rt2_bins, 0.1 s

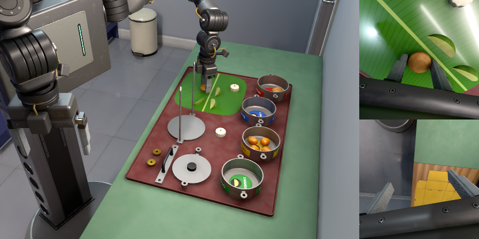R 440 -240 362, 0 0 -100, 76 65 0, 110. L 272 537 20, 0 0 -100, 81 -59 0, 47. Base. Camera 950 -485 867, -48 60 -64, 78 63 1

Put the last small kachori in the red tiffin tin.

0 128 128 128 128 128 128 0 128 128 128 128 128 128 151 128 128 128
